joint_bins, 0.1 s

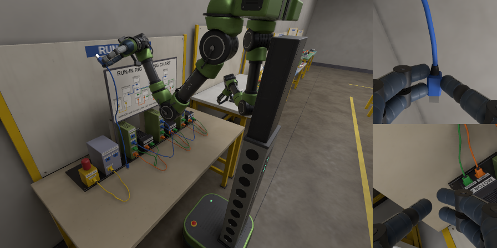R joints 42 -16 125 -20 -86 -100, 345 -447 244, 41 8 -91, 41 88 26, 6, tips 0 -12 146, 12 11 146, -12 11 147. L joints 7 27 126 -115 -99 -101, 414 493 691, 1 94 -33, -86 17 47, 11, tips 0 14 145, 12 -14 146, -12 -14 146. Torso joints 817. Base. Camera -255 886 843, 50 -71 -50, -80 -60 5

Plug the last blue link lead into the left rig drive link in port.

128 128 128 128 128 128 12 128 128 128 128 128 128 128 128 128 128 128 128 128 128 128 0 128 128 128 128 128 128 128 128 128 128 128 128 128
